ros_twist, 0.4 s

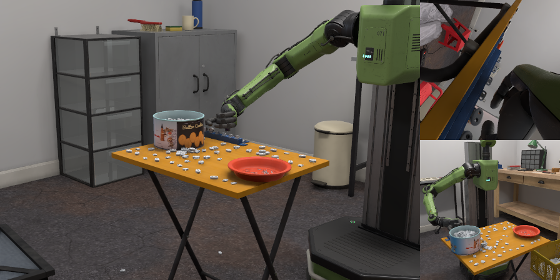R 464 -392 49, 100 1 -7, -1 100 0, 11, tips 17 28 107, 18 65 108, 6 43 74, -10 40 66. Base. Camera 1578 1028 444, -60 -76 -24, -79 61 1

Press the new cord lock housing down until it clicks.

twist: {linear: {x: 0.001, y: 0.005, z: -0.002}, angular: {x: 0.00, y: 0.00, z: -0.01}}
gripper: {position: 0.011}
thumb: {thumb_x: 0.000, thumb_y: 0.000, thumb_z: 0.000}
index: {index_x: 0.000, index_y: 0.000, index_z: 0.000}
middle: {middle_x: 0.000, middle_y: 0.000, middle_z: 0.000}
ring: {ring_x: 0.000, ring_y: 0.000, ring_z: 0.000}
cmd_vel: {linear: {x: 0.000, y: 0.000}, angular: {z: 0.000}}
